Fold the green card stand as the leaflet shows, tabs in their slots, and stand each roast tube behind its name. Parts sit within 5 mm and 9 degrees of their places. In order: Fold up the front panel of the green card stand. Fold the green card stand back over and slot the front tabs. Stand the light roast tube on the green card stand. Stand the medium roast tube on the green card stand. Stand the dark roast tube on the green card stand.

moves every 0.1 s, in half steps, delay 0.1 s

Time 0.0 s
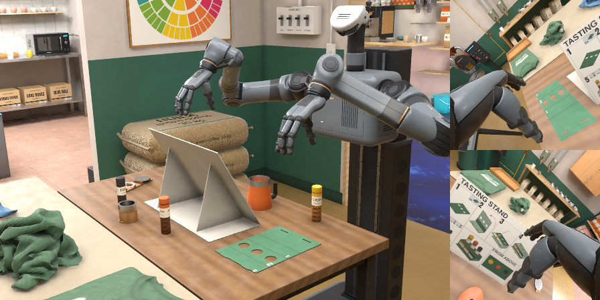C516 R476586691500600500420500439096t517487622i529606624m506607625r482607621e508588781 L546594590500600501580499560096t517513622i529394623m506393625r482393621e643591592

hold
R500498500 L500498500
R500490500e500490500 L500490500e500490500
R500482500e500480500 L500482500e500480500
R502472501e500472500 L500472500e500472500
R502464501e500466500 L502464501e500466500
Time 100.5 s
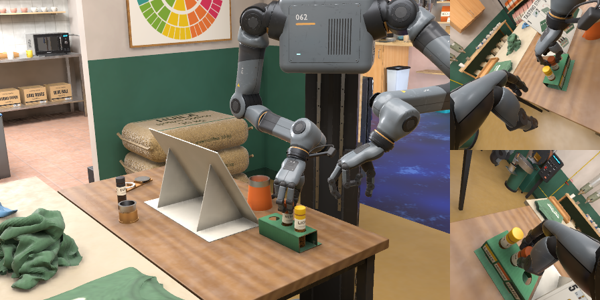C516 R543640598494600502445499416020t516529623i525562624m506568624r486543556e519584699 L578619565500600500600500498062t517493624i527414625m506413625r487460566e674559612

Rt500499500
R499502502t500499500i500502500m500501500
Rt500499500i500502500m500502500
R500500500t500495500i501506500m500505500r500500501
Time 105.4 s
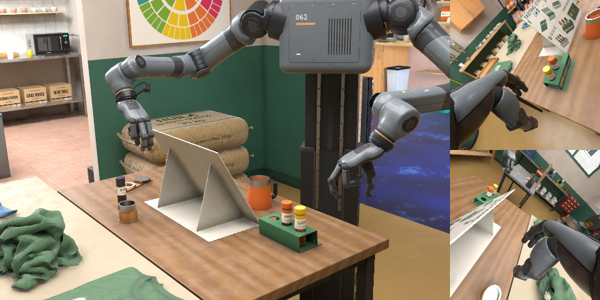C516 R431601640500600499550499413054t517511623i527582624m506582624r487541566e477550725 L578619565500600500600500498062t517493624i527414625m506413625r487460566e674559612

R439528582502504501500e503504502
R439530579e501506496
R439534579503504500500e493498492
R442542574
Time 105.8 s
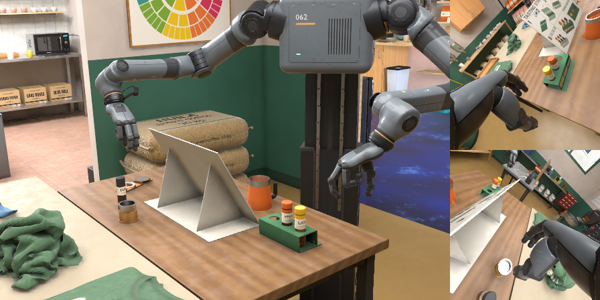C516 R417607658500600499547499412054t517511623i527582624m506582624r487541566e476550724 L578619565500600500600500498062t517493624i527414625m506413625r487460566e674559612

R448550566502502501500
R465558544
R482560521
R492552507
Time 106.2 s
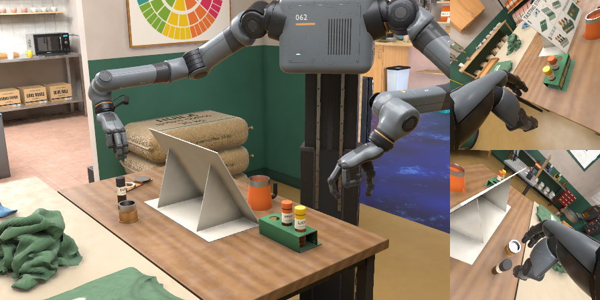C516 R408619671500600500546500411054t517511623i527582624m506582624r487541566e474552718 L578619565500600500600500498062t517493624i527414625m506413625r487460566e674559612

R497538500
R500522500
hold
hold
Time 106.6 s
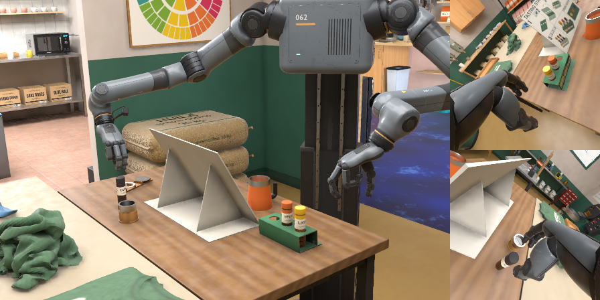C516 R407626671500600500546500411054t517511623i527582624m506582624r487541566e473553715 L578619565500600500600500498062t517493624i527414625m506413625r487460566e675559612

hold
R503524500500502500500t500506500i499495500m500496500
R507548500t500512500i499489500m500490500
R506556499500502500500t500512500i499488500m500489500
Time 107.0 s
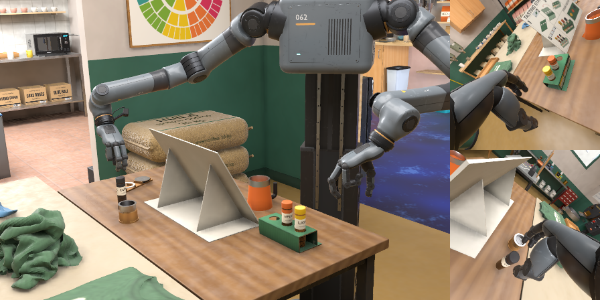C516 R408630671500600500545500411049t517514623i526579624m506580624r487541566e473555713 L578619565500600500600500498062t517493624i527414625m506413625r487460566e674559612

R502550501t500510500i499489500m500489500
R500540500t500509500i499489500m500489500
R500526500t500509500i500496500m500496500
R500514500t500501500m500499500
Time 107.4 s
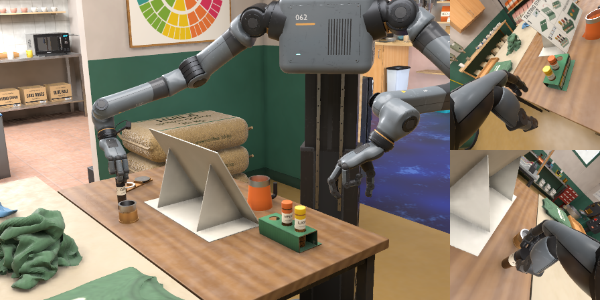C516 R408639671500600500545500411025t517525623i525566625m506567624r487541566e473556708 L578619565500600500600500498062t517493624i527414625m506413625r487460566e674559612

R500506503t501511497i500496499m500495498r500500498
Rt502520493i499490497m500489496r500500497
Rt503523492i499489496m500488495
Rt503524492i499486496m500486495r500500497
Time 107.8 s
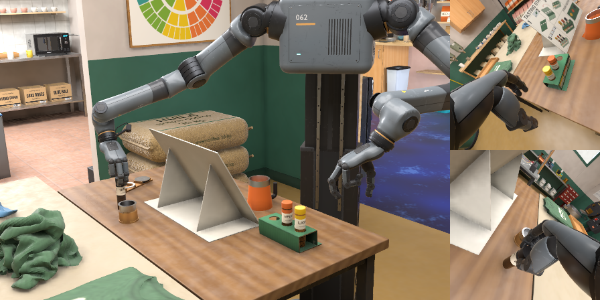C516 R408641671500600500545500411023t517527623i525565625m506567625r487541565e472557707 L578619565500600500600500498062t517493624i527414625m506413625r487460566e675559612

Rt502524492m500486495r500500497
hold
R500496500r500500497
R500482500
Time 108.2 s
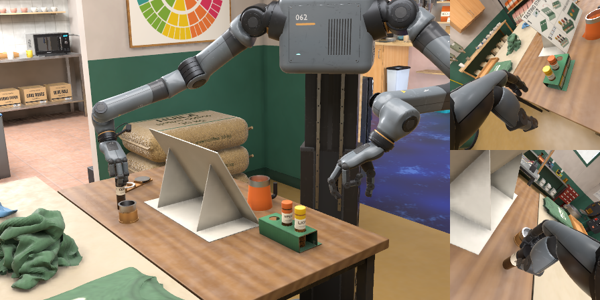C516 R408641671500600500545500411022t517527623i525564625m506566624r487541561e472557707 L578619565500600500600500498062t517493624i527414625m506413625r487460566e674559612

R500464500
R502442501r500501498
R503422500
R504406495
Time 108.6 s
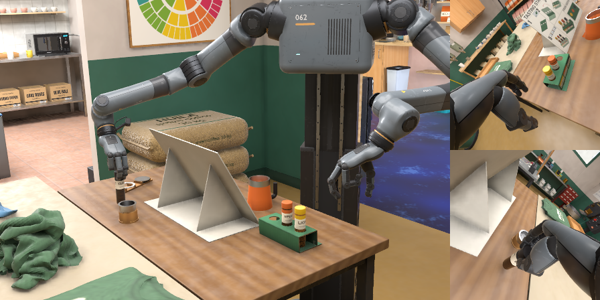C516 R408633671500600500545501411022t516527623i525564625m506566624r487541559e474555713 L578619565500600500600500498062t517493624i527414625m506413625r487460566e674559612

R510402487498502499500r500501499e506470549
R525414466498504499500
R543432445498504499500
R554450428498506499500
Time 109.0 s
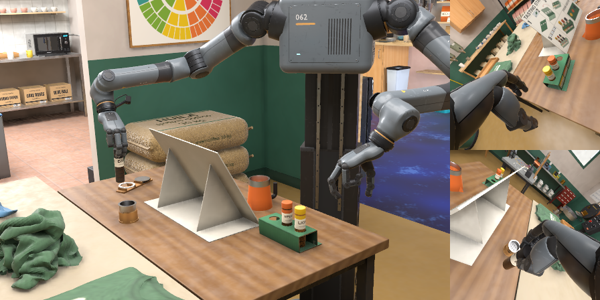C516 R412612666499600500543500410022t516527623i525564625m506566624r486542557e477550726 L578619565500600500600500498062t517493624i527414625m506413625r487460566e674559612

R560462420501508498500
R562470419501508498500
R562472419498506499500
R562476419498506499500
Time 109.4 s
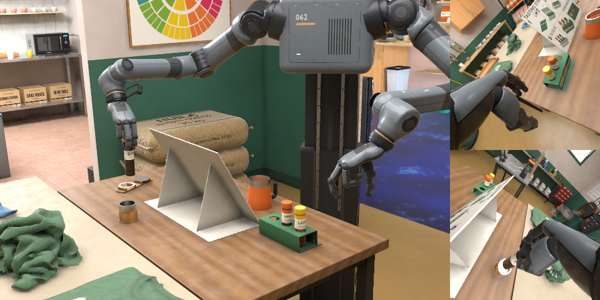C516 R423604651500600501539501408022t516527623i525564625m506566624r486542557e479551727 L578619565500600500600500498062t517493624i527414625m506413625r487460566e674559612

R564480418498506499500
R565484416498506499500
R565488416500504500500
R565488416499504502500
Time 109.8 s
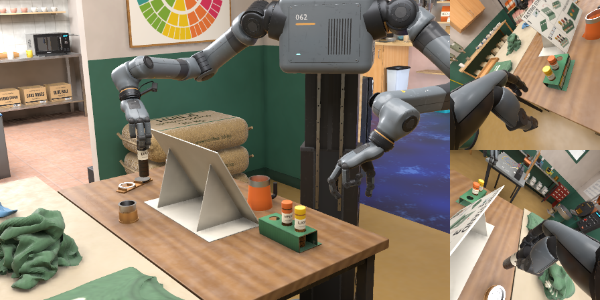C516 R439599630500600500534500406022t516527623i525564625m506566624r486542557e479554723 L578619565500600500600500498062t517493624i527414625m506413625r487460566e674559612

R565488416499506502500
R565488416498506499500
R565488419498506499500
R568490421500512500500
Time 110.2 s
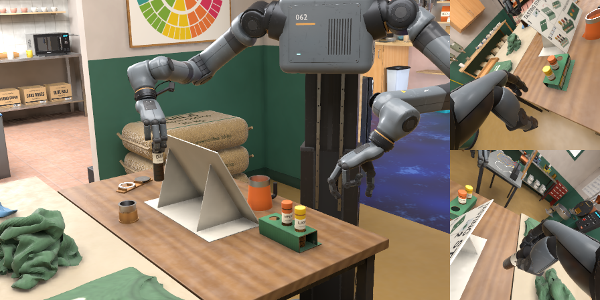C516 R453596612500600500530500405022t516527623i525564625m506566624r486542557e476557715 L578619565500600500600500498062t517493624i527414625m506413625r487460566e674559612

R573492422499518502500
R576496427497524500500
R581498431497530500500
R583500432500534500500
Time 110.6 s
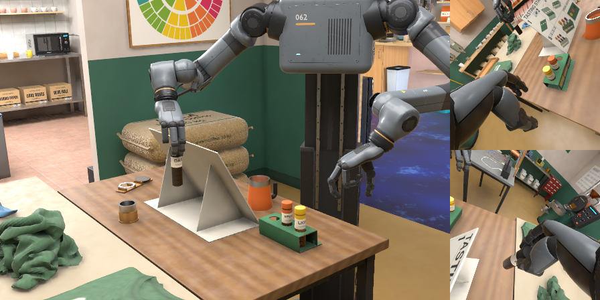C516 R467595597500600500518500402022t516527623i525564625m506566624r486542557e476560707 L578619565500600500600500498062t517493624i527414625m506413625r487460566e674559612

R583500435500536500500
R590502450499536502500
R595504469499536502500
R600506500499532502500
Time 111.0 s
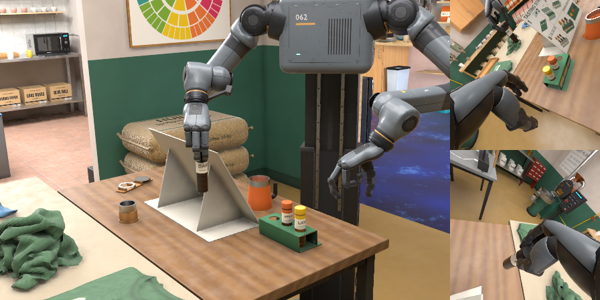C516 R486595583500600501491501400022t516527623i525564624m506566624r486542557e482569694 L578619565500600500600500498062t517493624i527414625m506413625r487460566e674559612

R600508527499528502500t504524492i499488496
R597512544500526500500
R591514552500526500500
R582520561500524500500
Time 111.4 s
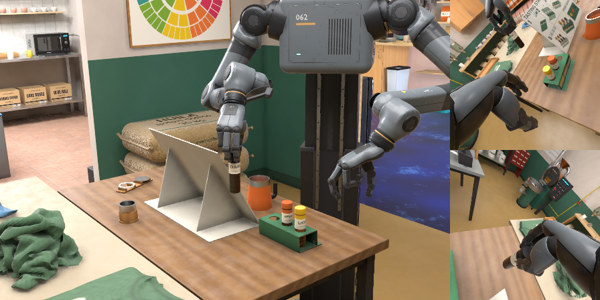C516 R510597588500600500467500406022t517527623i525564624m506566624r486542557e496579695 L578619565500600500600500498062t517493624i527414625m506413625r487460566e674559612

R577524567500522500500
R574530572500520500500
R568536570500520500500
R553556557502516501500
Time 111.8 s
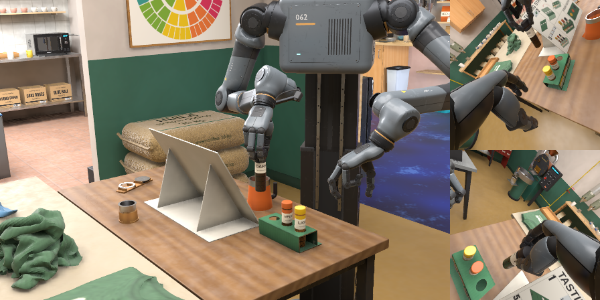C516 R527603603500600499451499413022t517527623i525564624m506566624r486542557e507580707 L578619565500600500600500498062t517493624i527414625m506413625r487460566e674559612

R535574536503510500500
R517576518
R504566505e494494511
R497550500500500500500e490496503
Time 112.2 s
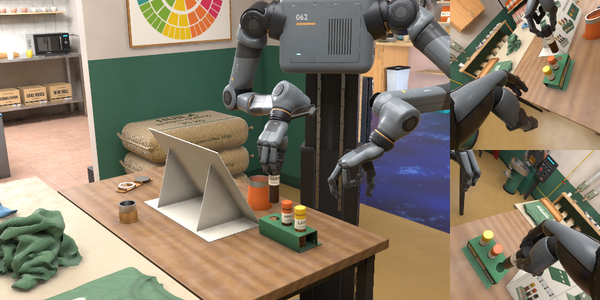C516 R534618610500600500445500416022t517527623i525564624m506566624r486542557e510579713 L578619565500600500600500498062t517493624i527414625m506413625r487460566e674559612

R497532500
R500516500
hold
hold
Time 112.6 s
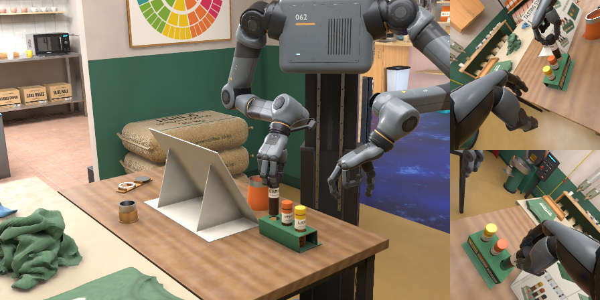C516 R533624610500600500445500416022t517527623i525564624m506566624r486542557e509579713 L578619565500600500600500498062t517493624i527414625m506413625r487460566e674559612

hold
hold
R499502502
R502504501t502524492
